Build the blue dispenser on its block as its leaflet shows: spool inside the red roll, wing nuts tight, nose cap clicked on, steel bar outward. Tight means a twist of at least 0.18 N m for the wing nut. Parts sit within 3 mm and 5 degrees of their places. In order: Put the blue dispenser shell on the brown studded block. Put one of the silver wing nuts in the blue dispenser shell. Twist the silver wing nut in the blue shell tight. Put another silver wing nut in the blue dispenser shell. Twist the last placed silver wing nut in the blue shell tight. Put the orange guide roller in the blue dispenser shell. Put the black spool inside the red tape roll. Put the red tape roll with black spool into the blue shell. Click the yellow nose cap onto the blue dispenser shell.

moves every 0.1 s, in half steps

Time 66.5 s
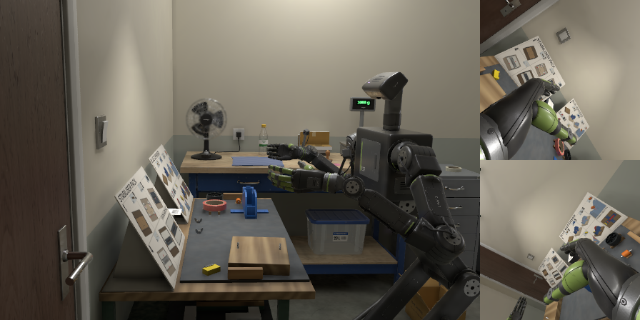C510 R545567735476483404403500524096t515488623i521606624m504606625r487607622l472604602e642620765 L536561599447483583585493553096t515512623i521394624m504394625r487393622l472396602e643608548

hold
R500494500 L500494500
R500482500e500482500 L500482500e500482500
R500466500e500466498 L500466500e502464500
R500454498e500456500 L498452498e498454500
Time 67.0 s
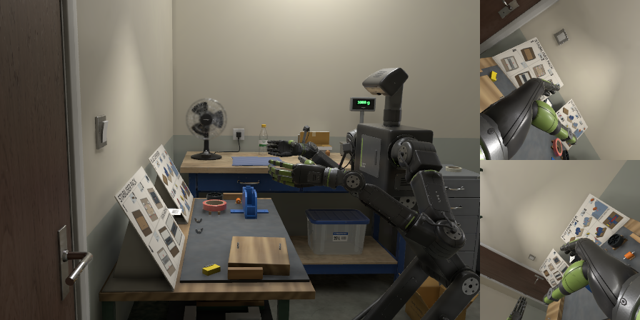C510 R545562735476483404403500524096t515488623i521606624m504606625r487607622l472604602e642616765 L536556599447482583585493553096t515512623i521394624m504394625r487393622l472396602e643604548

R498446500e497454508 L498446498e494456497
R498450500e497456506 L500452500e496458500
R500456500e500458500 L500458500e500460500
R500460500e502460498 L500462500e502460500
R500460500e500460500 L500458500e500460500
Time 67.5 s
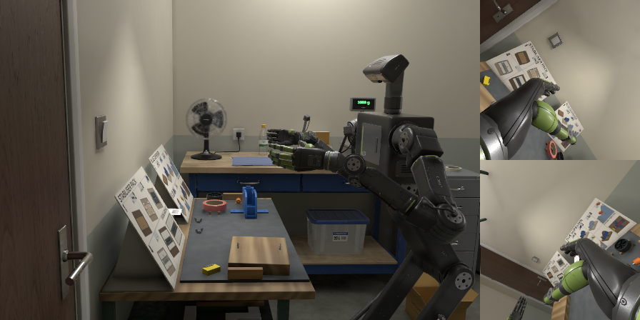C510 R545549735476483404403500524096t515488623i521606624m504606625r487607622l472604602e641604766 L535543599447483583585493553096t515512623i521394624m504394625r487393622l472396602e642592548

R500460500e500462498 L500460500e500460500
R500468500e503466492 L500470500e506462503
Re505478491 L500486500e508476503
R502496498
hold
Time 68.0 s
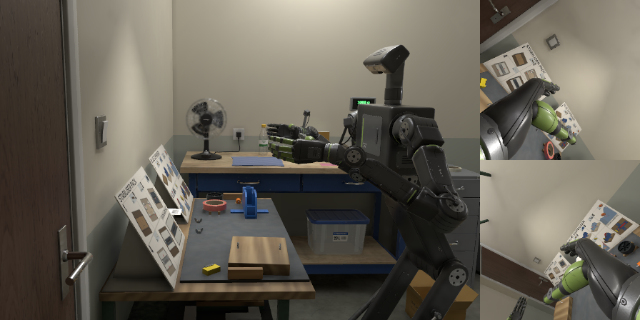C510 R545545735476483404403500524096t515488623i521606624m504606625r487607622l472604602e642596765 L535539599447483583585493553096t515512623i521394624m504394625r487393622l472396602e643584549

hold
hold
R500498500
L502496498502500500500
L500494498506502499500
L500490500512504499500
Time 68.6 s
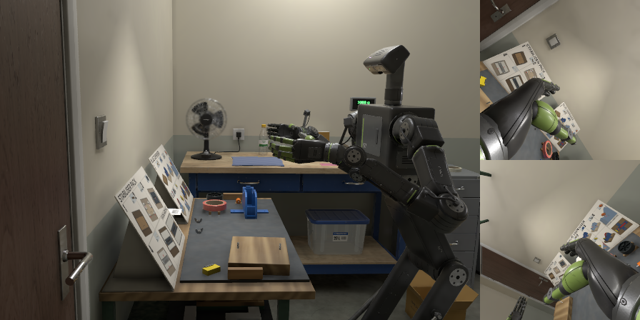C510 R545544735476483404403500524096t515488623i521606624m504606625r487607622l472604602e642597765 L535538598448480583585491552096t515512623i521394624m504394625r487393622l472396602e643585549

L500486500518506498500
L498482498527508497500
L499476494535510496500
L499472492541512495500e492500501
L497470490547514493500e490500501
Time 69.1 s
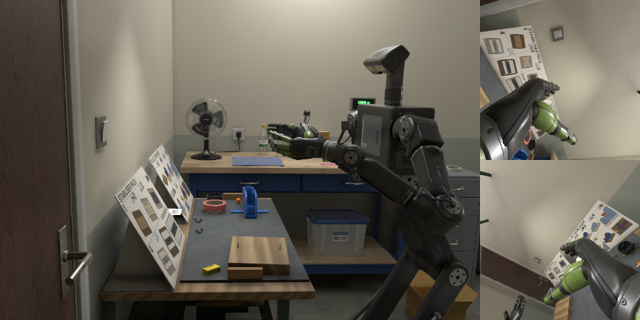C510 R545544735476483404403500524096t515488623i521606624m504606625r487607622l472604602e642597765 L535531597454457578589473538096t515512623i521394624m504394625r487393622l472396602e641586549

L496464485555518494500e488502503
L494462479561520493500e485504504
L493460471567522492500e483506504
L494456465574524490500e481506506
L491458459580526489500e481506508
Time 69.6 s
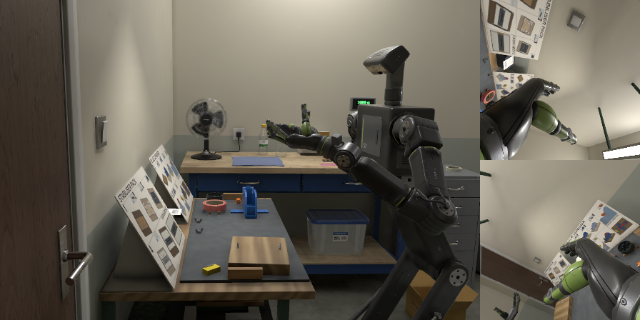C510 R545544735476483404403500524096t515488623i521606624m504606625r487607622l472604602e642597765 L533519589462420546589454494096t515512623i521394624m504394625r487393622l472396602e637587551

L488460450584528490500e479504508
L485466442590530490500e479504508
L481470435594534491500e477504509
L478476431598536491500
L474484427602538492500
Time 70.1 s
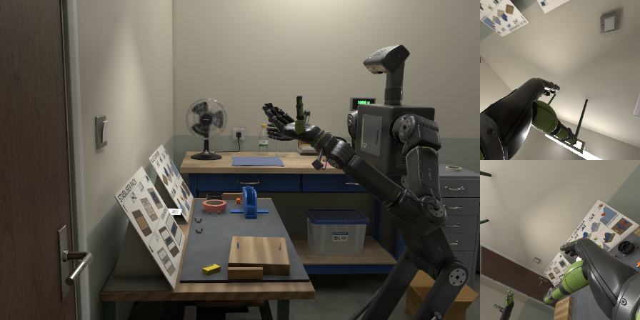C510 R545544735476483404403500524096t515488623i521606624m504606625r487607622l472604602e642596765 L528510569457412480572479434096t515512623i521394624m504394625r487393622l472396602e630587553

L470494428606540492500
L468504432606542492500
L463514435607544494500
L460522441609544494500
L458528449611544497500
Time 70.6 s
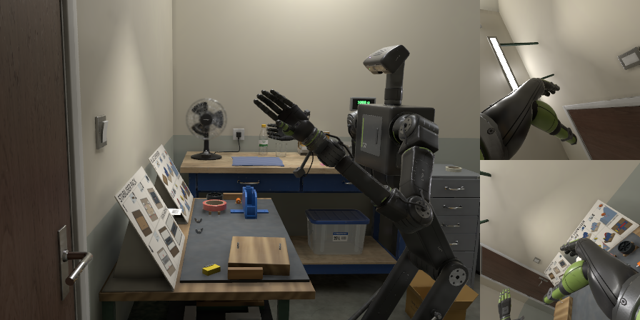C510 R545544735476483404403500524096t515488623i521606624m504606625r487607622l472604602e642596765 L516516549432465436541554426096t515512623i521394624m504394625r487393622l472396602e622588556

L458532461611542497500
L457530473611540499500
L459526487607540498500
L462520502603538498500
L466514514599536495500
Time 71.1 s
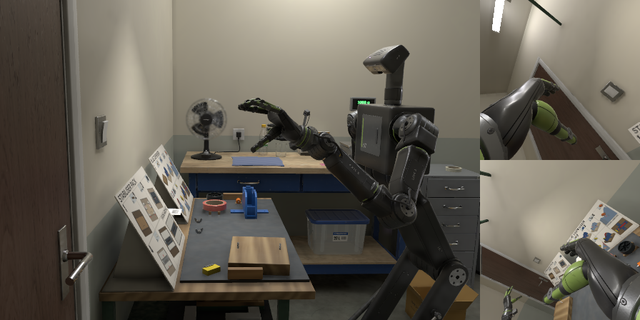C510 R544544735476483404403500524096t515488623i521606624m504606625r487607622l472604602e642596765 L503526546410525464527596498096t515512623i521394624m504394625r487393622l472396602e612587560

L469508527595536493500
L474506537588534490500
L479506544580534485500
L483512542573534478500
L489522539566532471500e469482508
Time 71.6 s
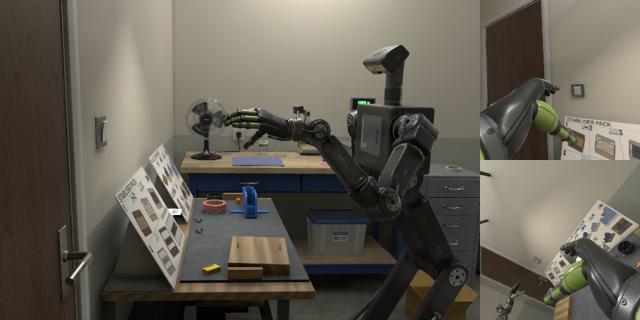C510 R544544735476483404403500524096t515488623i521606624m504606625r487607622l472604602e642596765 L496530559414545524550567554096t515512623i521394624m504394625r487393622l472396602e602583563

L499536530554528464500e475486507
L506554515545526459500e486486498
L516570498537524456500e497488492
L526582481531520455500e506490485
L534586470525516457500e512492481
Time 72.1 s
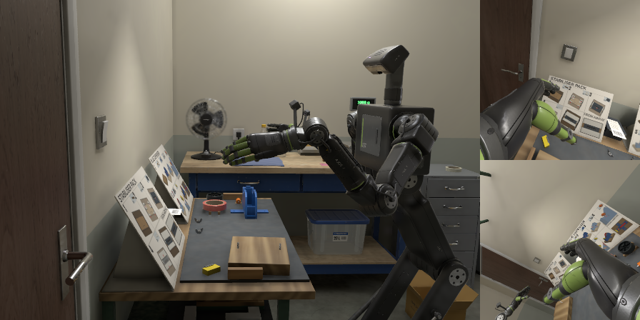C510 R544544735476483404403500524096t515488623i521606624m504606625r487607622l472604602e642597765 L500549561445558560580518557096t515512623i521394624m504394625r487393622l472396602e599580562

L540584464519514458500e514494482
L544576465516512464500
L544566467516512470500
L539552472513510475500
L535538478508508481500
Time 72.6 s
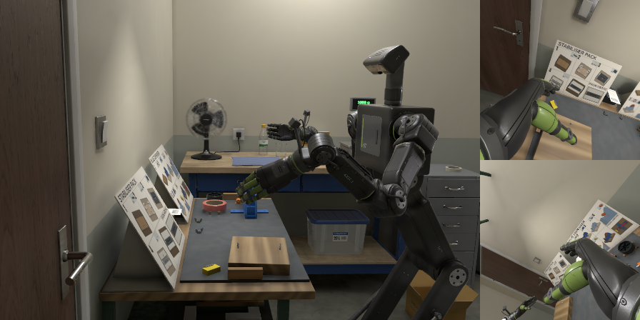C510 R545544735476483404403500524096t515488623i521606624m504606625r487607622l472604602e642597765 L512568552470561573586485548096t515512623i521394624m504394625r487393622l472396602e604578557

L528528485506506485500
L519518490505504491500
L513508495
L506500499500500498500
hold
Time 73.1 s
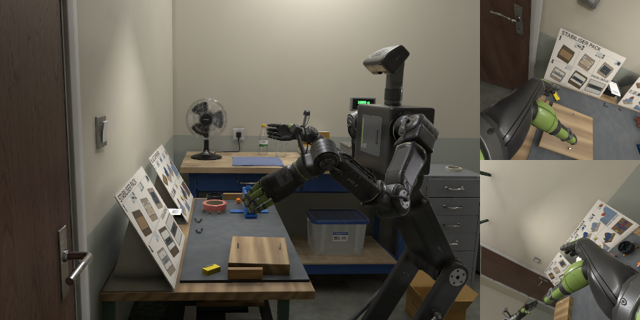C510 R544544735476483404403500524096t515488623i521606624m504606625r487607622l472604602e642597765 L515572550476560576586478545096t515512623i521394624m504394625r487393622l472396602e606578556

hold
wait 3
L504494500
hold
hold
R498500502502500500500 L501498506t500499500i500501500m500501500r500501500l500501500
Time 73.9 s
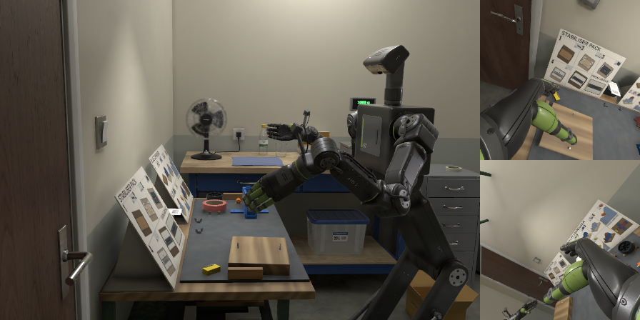C510 R544544735476483404403500524096t515488623i521606624m504606625r487607622l472604602e642597765 L516571550476560576586478545096t515512623i521394624m504394625r487393622l472396602e606578556

R476508501509498495500 L500502532500502502500t500489501i500512501m500512500r500512500l500509505
R450518500519496490500 L499506562498506502500i500513501
R430526500526494487500 L498508586498508502500t500487501i500512501m500512500r500512500e498534534
R417532501530494485500 L497506600498508504500t500494500i500505500m500505500r500505500l501504502
R413532500532494484500 L496506604498508504500t500498500i500500499m500501500r500505500l501504501
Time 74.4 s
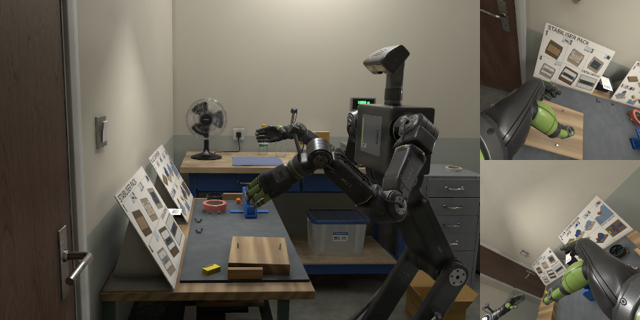C510 R530551735480503402402505520096t515488623i521606624m504606625r487607622l472604602e630587777 L515573568478561576589480541075t515498624i521409626m504407625r488407622l472405607e606585562

R414532496534494484500 L496504602498508504500t500492500i500504500m500502500
R414532494534494484500 L498504600498508504500t500498500i500501500m500503500r500502500
R416530494534494486500 L498504600498510504500t500492501i500505501
R422528497532494488500 L497504592498508504500t500502500i500499500l500502501
R428528500530496487500e418454499 L498504586500508504500
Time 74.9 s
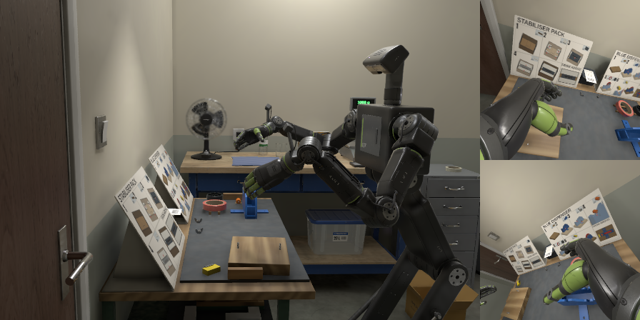C510 R506562734491535407402514515096t515488623i521606624m504606625r487607622l472604602e607567788 L514575596482563576592484535066t515492625i521412626m504410625r488410622l473409608e604591572

R430528500528498487500e413494470 L499504582500508504500
R424530495530496487500e399510448 L498502588498508504500l500499500
R427526490527496489500 L497502592498508504500
R443520489523496491500 L497504598498508504500
R464512494517498494500 L499504600498508504500l500499500
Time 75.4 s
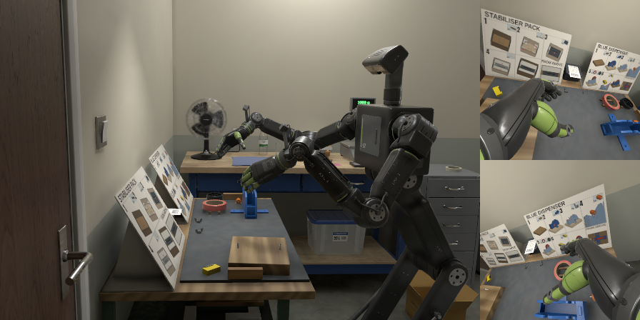C510 R487571735500557418404522515096t515488623i521606624m504606625r487607622l472604602e583565777 L512577621486564575595488528070t515496624i521410625m504410625r488410622l473409608e600595583

R486504496 L500502603500508504500e482500530
L500504603500508504500e481488506
L498504600498508504500e478482501
L497504598498508504500e470476503
L497506600500508504500e466470500
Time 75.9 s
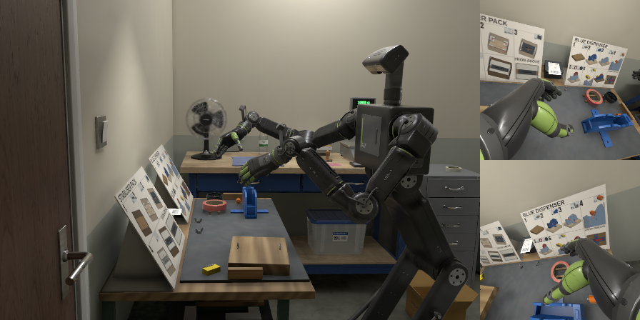C510 R485572735501560420404522516096t515488623i521606624m504606625r487607622l472604602e581564776 L512579650489565575597492521070t515496624i521410625m504410625r488410622l473409609e595592587

L497506600499508506500e460464501
L496504600499508506500e455460509
L497504600498508504500e455462525
L498504600498508504500e462476550
L498506600500508504500e472488567
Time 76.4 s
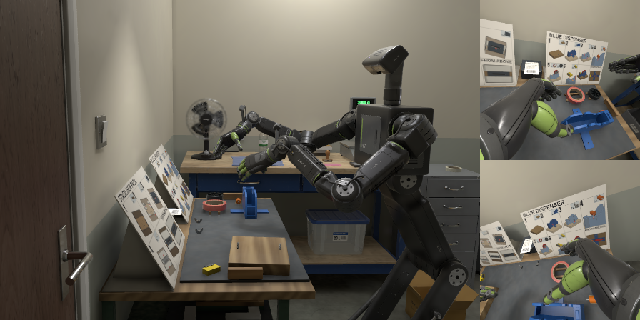C510 R485572734501560420404522516096t515488623i521606624m504606625r487607622l472604602e581565776 L511581679493566575599496513070t515496624i521410625m504410625r488410622l473409609e584583593

L499512599500508504500
L497522594499508506500e482490566
L498546584498506504500e481482546
L499556562500504504500e481478526
L500548536e486482513
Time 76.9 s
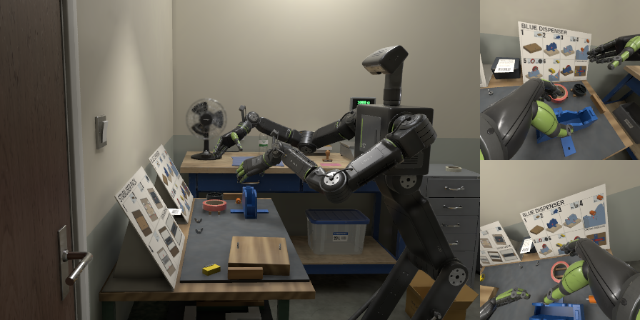C510 R485572735501560420404522516096t515488623i521606624m504606625r487607622l472604602e581565776 L510591703496567574600500506070t515496624i521410625m504410625r488410622l473409609e579579607

L502532518500502502500e491486507
L501518506e492486503
L502506500e492488501
hold
L502498498
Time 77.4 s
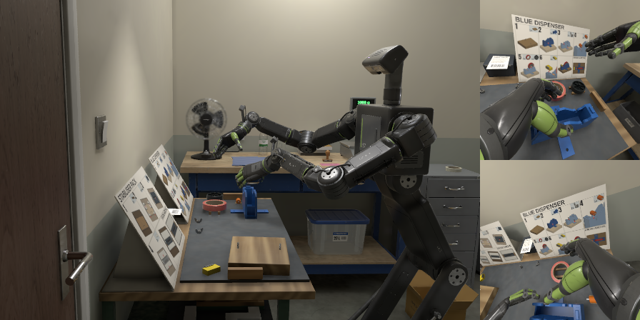C510 R485572734501560420404522516096t515488623i521606624m504606625r487607622l472604602e581564776 L509596706496567574600500505070t515496624i521410625m504410625r488410622l473409609e577577607

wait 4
R504496496
R506494497 L504498496
hold
R504496496
hold
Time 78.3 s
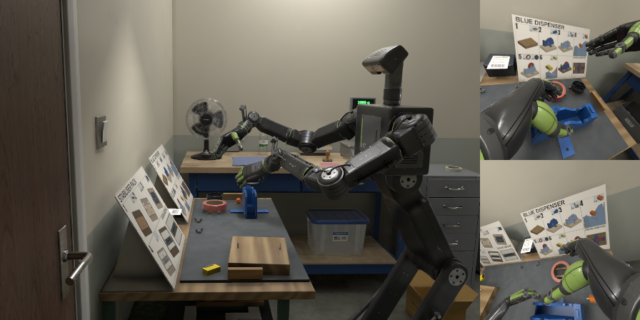C510 R486571734501560420404522516096t515488623i521606624m504606625r487607622l472604602e581564776 L510596706496567574600500505070t515496624i521410625m504410625r488410622l473409609e577577607

hold
L502516502500498500500e497498506
L503538508e497496510
L504552515502498500500e496494514
L502556516502498500500e496494518
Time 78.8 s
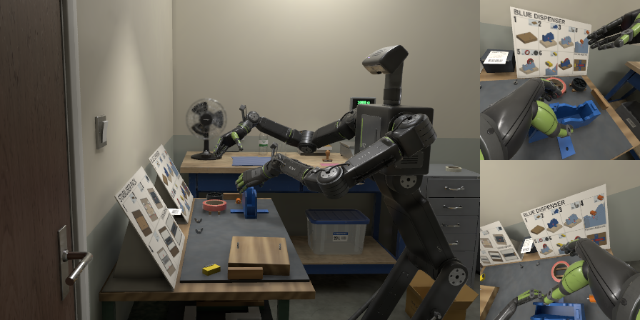C510 R486571734501560420404522516096t515488623i521606624m504606625r487607622l472604602e581564776 L510603708495567574600500506070t515496624i521410625m504410625r488410622l473409609e577576608

L501546510500498500500e496496518
L501528506e496496514
L504514502e495492509
L506506501e495492506
Ll499500500e497496506
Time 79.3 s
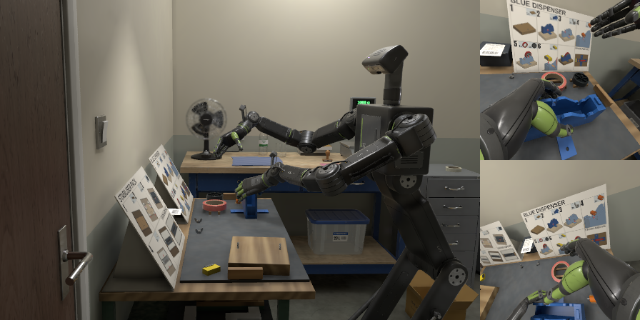C510 R486571734501560420404522516096t515488623i521606624m504606625r487607622l472604602e581564776 L509611710495567574600500506070t515496624i521410625m504410625r488410622l473408608e576575610

L504500500
Ll498500500
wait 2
Ll499498499
Lt500495500i500505500m500505500r500505500l500499500
hold
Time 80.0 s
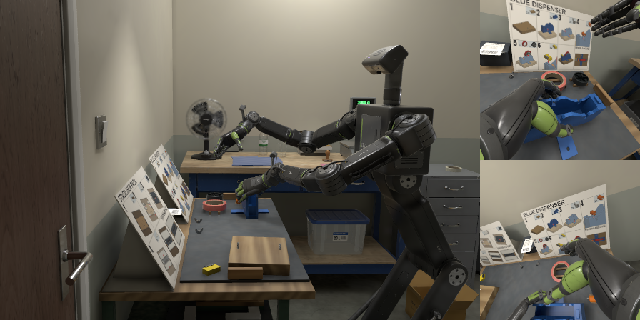C510 R486571734501560420404522516096t515488623i521606624m504606625r487607622l472604602e581564776 L509612710495567574600500507069t515495624i521411625m504411625r488411622l472410609e576575610

Li500505500m500505500r500505500
Lt500496500i500505500m500505500r500505500
Lt500496500i500505500m500505500r500505500
Lt500496500i500505500m500505500r500505500
Lt500496500i500505500m500505500r500505500
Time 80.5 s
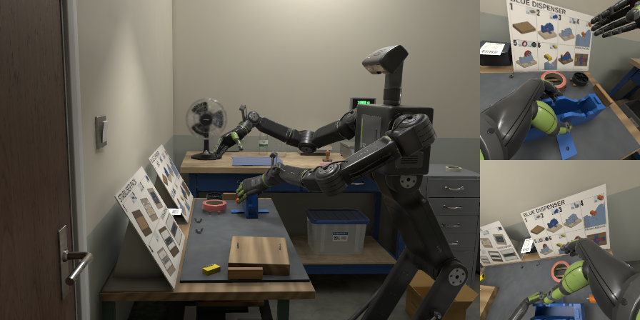C510 R486571734501560420404522516096t515488623i521606624m504606625r487607622l472604602e581564776 L510612710495567574600500507054t515488624i521420625m504420625r488419622l472409609e576575610

Lt500496500i500505500m500505500r500505500
Lt500496500i500505500m500505500r500505500
Lt500496500i500505500m500502500r500505500
Li500502500r500505500l500501500
Lt501484498i500508499m500504499r500502500l501502501
Lt502472494i500514497m500508498r500504499l500502501
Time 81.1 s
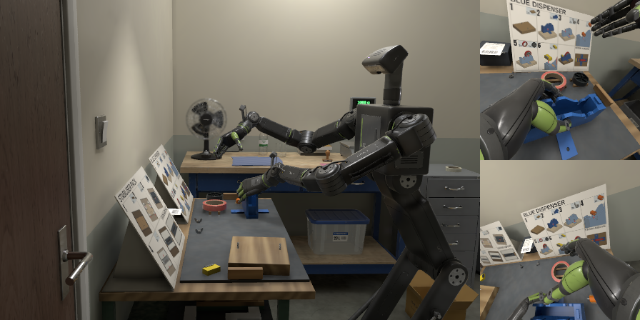C510 R486571734501560420404522516096t515488623i521606624m504606625r487607622l472604602e581564776 L509612710495567574600500507045t515484625i521424626m504424626r488424622l472410609e576575610

Lt502468491i499516496m500509497r500505499l500503501
Lt502468491i499518496m500511497l500501500
hold
Ll500497499
R502496498
hold
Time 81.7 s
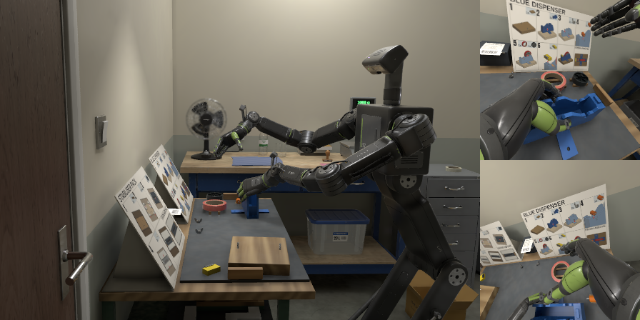C510 R486571734501560420404522516096t515488623i521606624m504606625r487607622l472604602e581564776 L510612710495567574600500506043t516483625i521425625m504425625r487425622l473413610e576575610

L502482498e490484499
L502456496e479462492
L502428498e475450489
L502408498e475446491
L504414498e481454494
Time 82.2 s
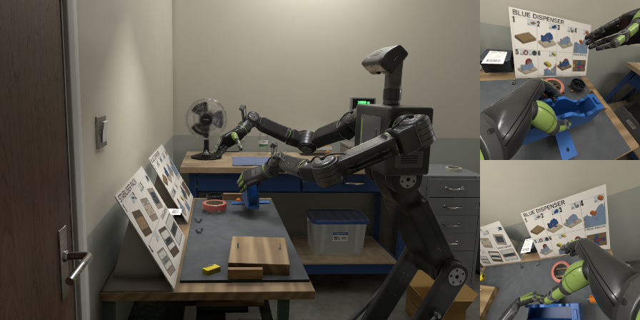C510 R486571734501560420404522516096t515488623i521606624m504606625r487607622l472604602e581564776 L509599710495567574600500507043t516483625i520425625m504425625r487425622l473412610e571566607

L502432498e484458496
L502460498e488466499
L502482496
hold
hold
